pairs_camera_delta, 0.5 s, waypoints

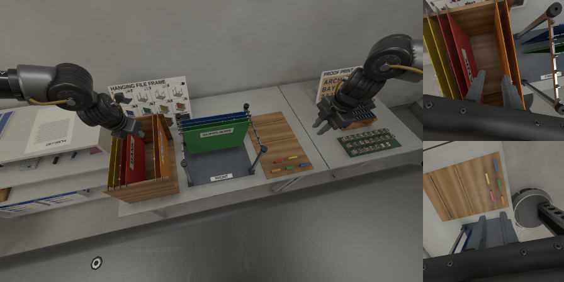R 412 -48 626, 0 51 86, 20 84 -50, 24. L -292 -28 635, 5 26 96, 98 19 -10, 31. Base. Head -12 59. Camera 857, 0 -51 -86

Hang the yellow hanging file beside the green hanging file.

R: position x=+0 y=+0 z=+0 | L: position x=-111 y=+39 z=+1 rotation rx=+4.0 ry=-11.2 rz=-20.5 | base forward=+0 left=+0 turn_left=+0.0
